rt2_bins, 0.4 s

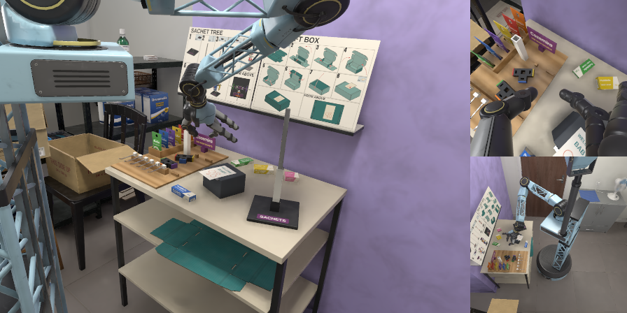R 481 418 172, 29 51 -81, 88 -47 2, 41, tips 0 -33 176, 30 125 157, 0 31 178, -30 125 157. Base. Camera 111 -694 552, 39 84 -37, 92 -39 7

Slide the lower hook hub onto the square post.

0 89 170 71 126 128 130 186 128 128 128 128 128 128 128 128 128 128 128 128 128 128 128
